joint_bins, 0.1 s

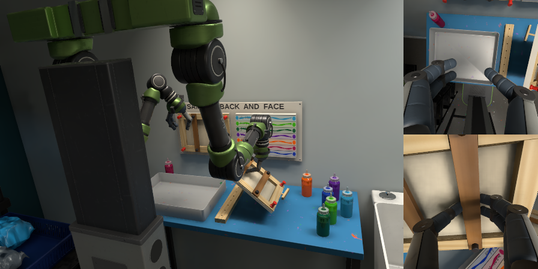R joints 7 12 92 -1 -104 -95, 543 -195 209, 4 63 -78, 4 78 63, 23, tips 0 -20 144, 12 20 146, -12 20 146. L joints -13 13 130 33 -112 116, 510 89 411, 34 8 -94, 0 -100 -9, 46, tips 0 32 145, 12 -31 147, -12 -31 147. Torso joints 833. Base. Camera -713 -571 805, 87 40 -30, 39 -92 -10

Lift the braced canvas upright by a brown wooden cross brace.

126 132 124 147 128 134 17 128 128 128 128 128 128 128 128 128 128 128 128 128 128 128 93 128 128 128 128 128 128 128 128 128 128 128 128 128
